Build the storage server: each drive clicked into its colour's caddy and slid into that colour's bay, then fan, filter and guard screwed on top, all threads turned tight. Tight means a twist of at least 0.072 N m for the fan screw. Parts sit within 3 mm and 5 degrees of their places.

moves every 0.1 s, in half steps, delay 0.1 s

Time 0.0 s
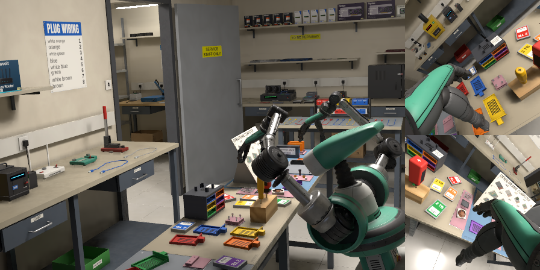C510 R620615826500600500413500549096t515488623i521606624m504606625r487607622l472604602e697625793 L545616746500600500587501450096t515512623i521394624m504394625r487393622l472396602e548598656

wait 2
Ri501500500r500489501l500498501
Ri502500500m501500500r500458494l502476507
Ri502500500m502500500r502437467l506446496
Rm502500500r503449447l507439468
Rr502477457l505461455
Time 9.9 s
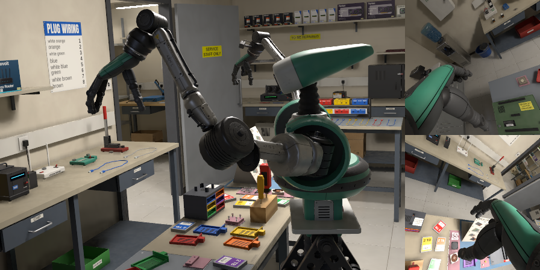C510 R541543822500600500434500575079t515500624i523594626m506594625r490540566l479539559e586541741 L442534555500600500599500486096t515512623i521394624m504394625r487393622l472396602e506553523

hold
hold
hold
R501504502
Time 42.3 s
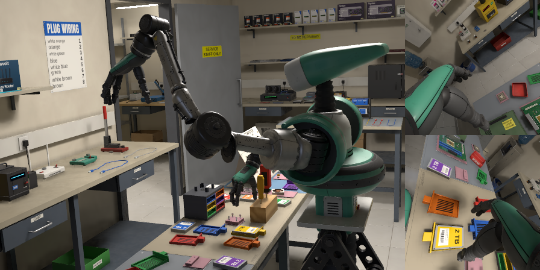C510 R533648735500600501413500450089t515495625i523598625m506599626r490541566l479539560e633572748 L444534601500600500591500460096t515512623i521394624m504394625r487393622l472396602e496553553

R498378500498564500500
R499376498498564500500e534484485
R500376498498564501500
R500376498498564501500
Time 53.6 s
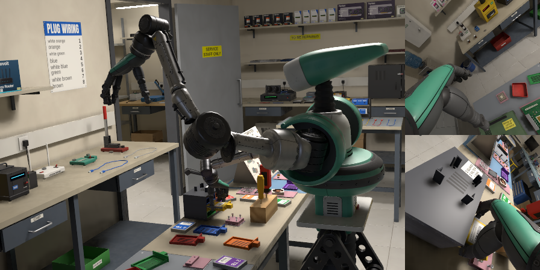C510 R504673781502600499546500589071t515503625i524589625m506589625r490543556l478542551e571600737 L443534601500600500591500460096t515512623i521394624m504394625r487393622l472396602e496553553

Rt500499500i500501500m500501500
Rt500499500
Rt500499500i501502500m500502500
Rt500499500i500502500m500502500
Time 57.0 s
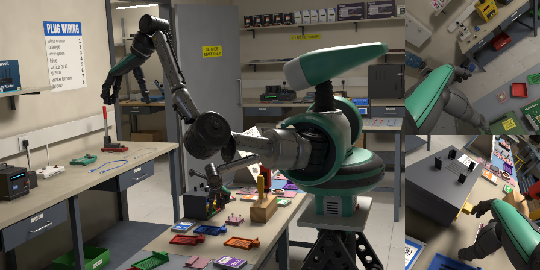C510 R502674769485599507546500589080t515499624i524594625m506594625r490540566l479539559e580603740 L443534601500600500591500460096t515512623i521394624m504394625r487393622l472396602e496553553

R531468481500492500500e541478528
R536440478499478498500
R533414475499464496500
R529392474499454496500
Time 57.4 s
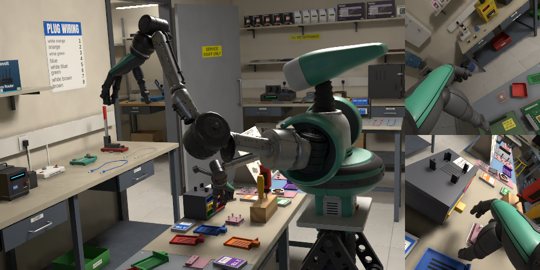C510 R508665765485599505536500593080t515499624i524594625m506594625r490540566l479539559e591597747 L443534601500600500591500460096t515512623i521394624m504394625r487393622l472396602e496553553

R521388472497448493500
R491398477498440491500i499499500
R455420483500436492500
R413454494499440494500e466486498
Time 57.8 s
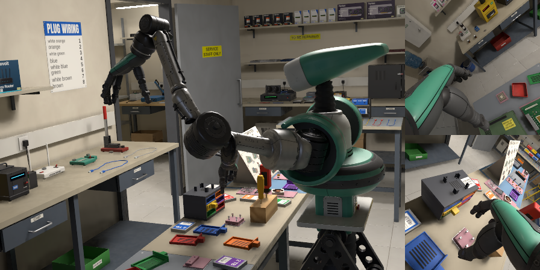C510 R509643760489599500497500600080t515499624i524594625m506594625r490540566l479539559e599588751 L444534601500600500591500460096t515512623i521394624m504394625r487393622l472396602e496553553

R384482504501444494500e433498489
R371496509501446494500e414502480
R373506509503446495500
R390530507503444497500
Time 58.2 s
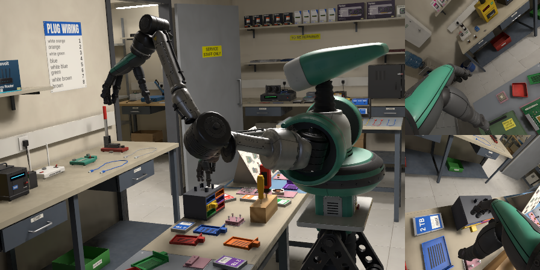C510 R485640760495600496457501590080t515499624i523594625m506594625r490540566l479539559e583588747 L443534601500600500591500460096t515512623i521394624m504394625r487393622l472396602e496553553

R412560506505440497500
R446584504505444497500
R473596502504450499500
R491592502504460499500
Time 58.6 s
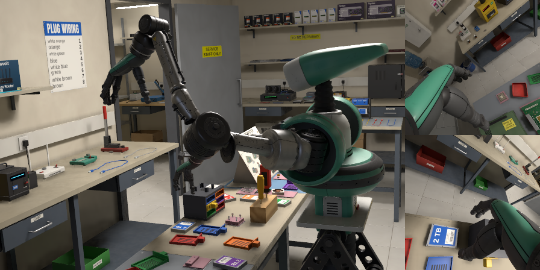C510 R469652761499600498424501565080t515499624i523593625m506594625r490540566l479539559e573594741 L443534601500600500591500460096t515512623i521394624m504394625r487393622l472396602e496553553

R498580501504468501500
R500562500504478501500
R500546500502484500500e494510492
R500524500
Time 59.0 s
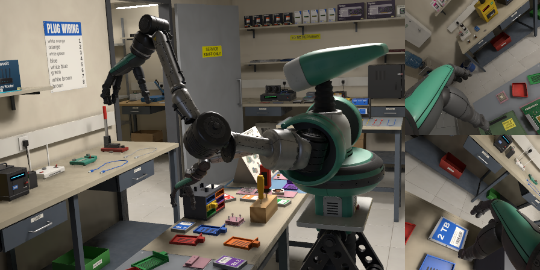C510 R469668761500600500412500548080t515499624i523593625m506594625r490540566l479539559e572598739 L443534601500600500591500460096t515512623i521394624m504394625r487393622l472396602e496553553

R500506500500496500500
hold
hold
R499518494
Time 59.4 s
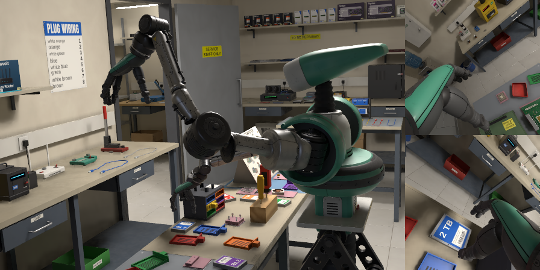C510 R469670761500600500411500545080t515499624i523593625m506594625r490540566l479539559e572598739 L443534601500600500591500460096t515512623i521394624m504394625r487393622l472396602e496553553

R499536487
R497548485
R497552487
R496548489
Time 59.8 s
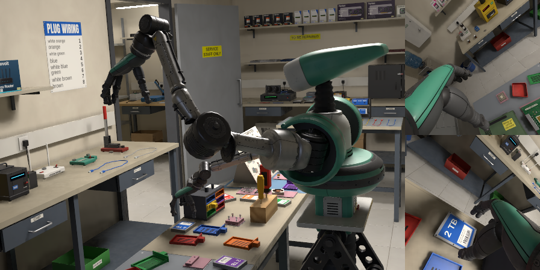C510 R468677759500600500411500545080t515499624i523593625m506594625r490540566l479539559e569602735 L443534601500600500591500460096t515512623i521394624m504394625r487393622l472396602e496553553

R499540496
R500530500
R500522498
hold
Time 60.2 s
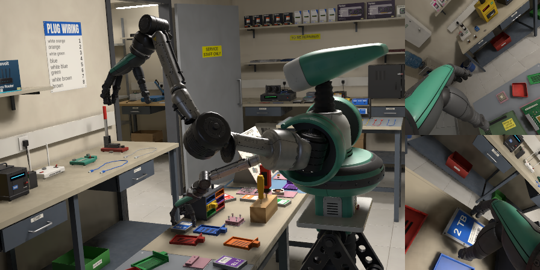C510 R468685758500600500411500545080t515499624i523593625m506594625r490540566l479539559e567605731 L443534601500600500591500460096t515512623i521394624m504394625r487393622l472396602e496553553

R500504500
hold
hold
Rt500503500i500497500m500497500
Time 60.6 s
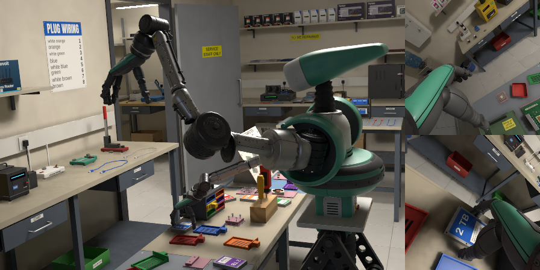C510 R468686758500600500411500545080t515499624i523593625m506594625r490540566l479539559e566605731 L443534601500600500591500460096t515512623i521394624m504394625r487393622l472396602e496553553

Rt500508500i500492500m500491500
Rt500512500i500488500m500488500
Rt500511500i500494500m500489500
Rt501506500i500498500m500499500
Rt501522499i499492500m500493499r500500497l500500498
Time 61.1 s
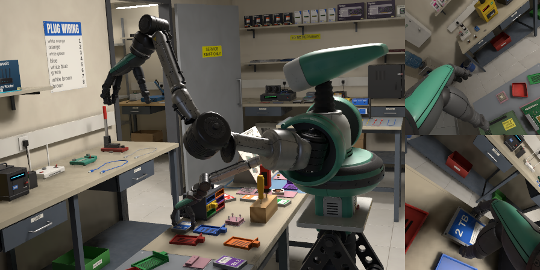C510 R468686758500600500411500545067t515505624i523587625m506586626r490540566l479539559e566605731 L443534601500600500591500460096t515512623i521394624m504394625r487393622l472396602e496553553

Rt502536495i499484499m499486497l501500497
Rt502539493i499482499m499482496r500500497
Rt503540492i499478498m499479496r500500497l501501497
Rr500500497
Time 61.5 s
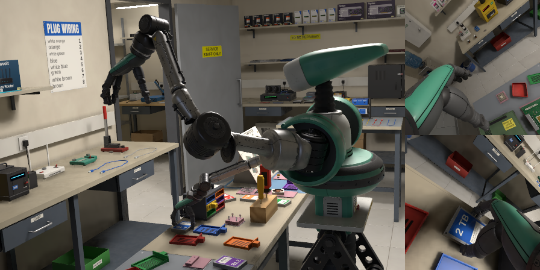C510 R468686758500600500411500545064t515508625i523587625m506587625r490540562l479540556e566605731 L443534601500600500591500460096t515512623i521394624m504394625r487393622l472396602e496553553

Rr500500497l500500498
Rt503540491r500500497l500500498
R500498498
R500494498r500501497l500501498
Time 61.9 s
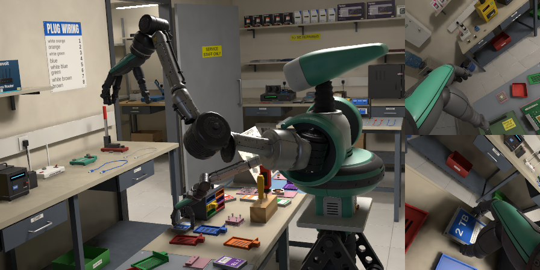C510 R468686758500600500411500545064t515508625i524586625m506586625r490540559l479540553e566605731 L443534601500600500591500460096t515512623i521394624m504394625r487393622l472396602e496553553

R500484500
R500466500500502500500
R500450500500506500500r499501499l500501499
R500426500500522502500
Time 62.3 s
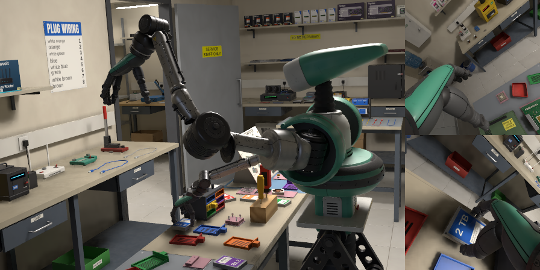C510 R468681758500600500412500547064t515508625i524586625m506586625r490541557l478541552e569603734 L443534601500600500591500460096t515512623i521394624m504394625r487393622l472396602e496553553

R500404500500538502500e512462527
R503388497500552500500r500502499
R510384494500562500500
R526396487500566500500
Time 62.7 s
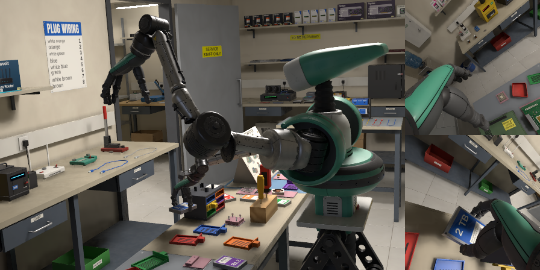C510 R469659757499600500433500574064t515508625i524586625m506586625r490543556l478542551e570596739 L443534601500600500591500460096t515512623i521394624m504394625r487393622l472396602e496553553

R546418478500566500500
R574454464498566500500e519490515
R599480453499568498500e529502515
R611500448499568498500e532510514
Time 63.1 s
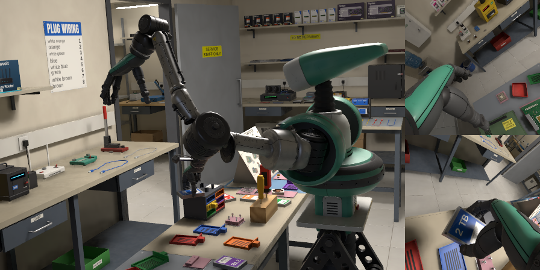C510 R483648751499600500475500597064t515508625i524586625m506586625r490543556l478542551e575594742 L443534601500600500591500460096t515512623i521394624m504394625r487393622l472396602e496553553

R606510451500566498500e527514508
R583530462500560498500
R553550473499556498500
R528564486497548497500
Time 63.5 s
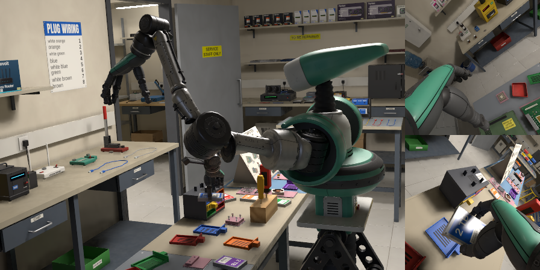C510 R500654743499600501519499598064t515508625i524586625m506586625r490543556l478542551e578598742 L444534601500600500591500460096t515512623i521394624m504394625r487393622l472396602e496553553

R512564493499540498500
R505554497500530498500
R502542499500522500500
R502522500500512500500
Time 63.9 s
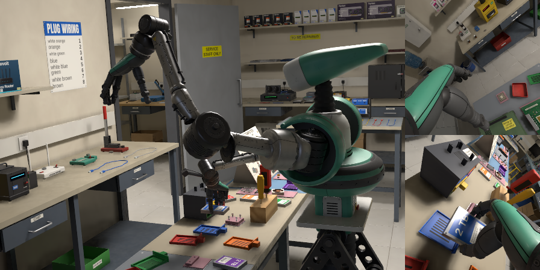C510 R502666742500600500541500591064t515508625i524586625m506586625r490543556l478542551e574604737 L443534601500600500591500460096t515512623i521394624m504394625r487393622l472396602e496553553

hold
hold
R500498498
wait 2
R488514506503500503500
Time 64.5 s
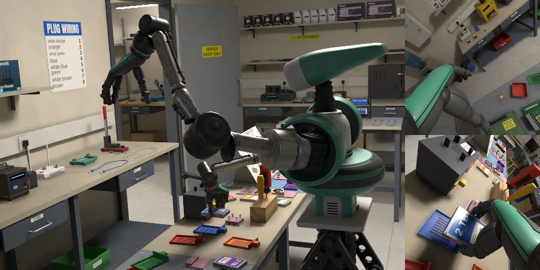C510 R502667742500600500543500590064t515508625i524586625m506586625r490543556l478542551e573605736 L443534601500600500591500460096t515512623i521394624m504394625r487393622l472396602e496553553

R475530511507500504500t502540491m500480495
R468542515511500505500
R466546515513500505500
R473546512511500505500
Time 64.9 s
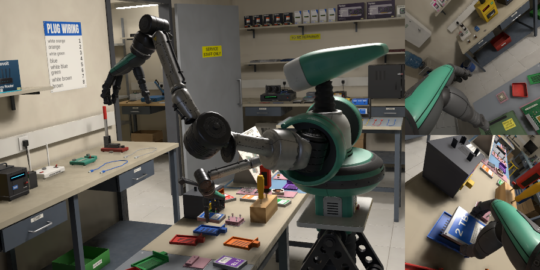C510 R496675745497600507543495590064t514508625i524586625m507586625r490543556l478542551e568608731 L443534601500600500591500460096t515512623i521394624m504394625r487393622l472396602e496553553

R484542507
R493532503503500503500
R500522500
R503510495e498498500
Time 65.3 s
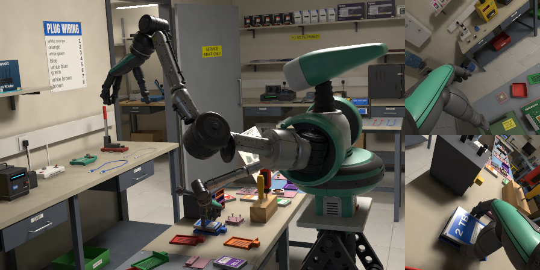C510 R493683746495599510543493590064t514508625i524586625m507586625r490543556l478542551e565610726 L443534601500600500591500460096t515512623i521394624m504394625r487393622l472396602e496553553

R504502491
R503500495493498503500
R506504501487498505500
R503502505487500501500
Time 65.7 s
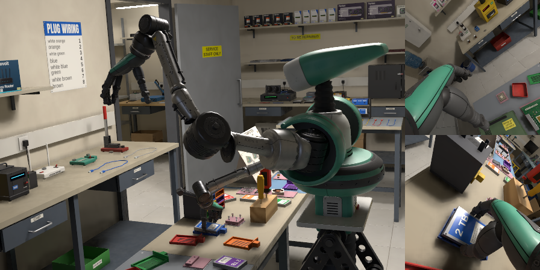C510 R494684745494600506543498590064t514508625i524586625m507586625r490543556l478542551e567610728 L443534601500600500591500460096t515512623i521394624m504394625r487393622l472396602e496553553

R500500502491500494500
hold
R498498500499500498500
hold
